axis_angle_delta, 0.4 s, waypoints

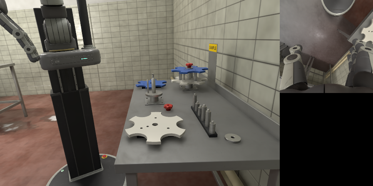R 497 -175 380, 0 0 -100, 0 100 0, 152, tips 0 -92 176, 30 90 178, 0 90 178, -30 90 178. Base. Camera 1083 -19 401, -87 38 -30, 42 90 -7

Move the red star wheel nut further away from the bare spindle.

position: 0.0 0.0 0.0; rotation: -0.78 0.62 0.07 0.1; index: 0.0 0.0 0.0; middle: 0.0 0.0 0.0; ring: 0.0 0.0 0.0
base: 3.3 0.3 12.6
